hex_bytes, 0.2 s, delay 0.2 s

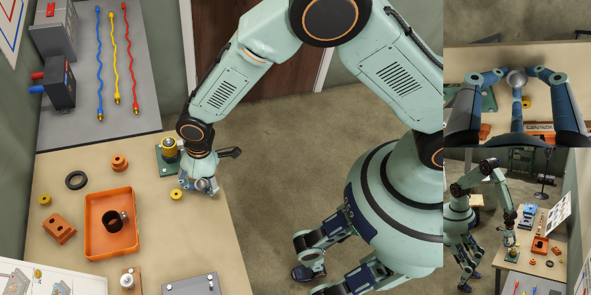R -52 779 483, 0 100 0, -32 0 -95, 35, tips 0 -25 147, 22 12 147, -22 13 147. Base. Camera 794, 0 79 61, 100 0 0

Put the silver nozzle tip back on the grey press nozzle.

7FF8016C97FF802747E138008127EB7ED7F87E38127F87E2800800800
